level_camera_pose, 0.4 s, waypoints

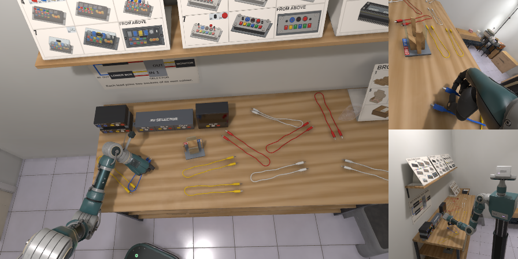R -348 1233 386, 9 97 21, 79 6 -61, 0, tips 18 35 106, 20 56 108, 7 43 68, -9 40 60, -21 39 54. Base. Camera 1276, -9 91 42, 100 10 0
R413808346509597521579506439000t500500500i500500500m500500500r500500500l500500500 B500500500

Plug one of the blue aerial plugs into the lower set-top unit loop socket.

R386803356485595528592524469000t501505497i501494497m500500496r500501497l500501498
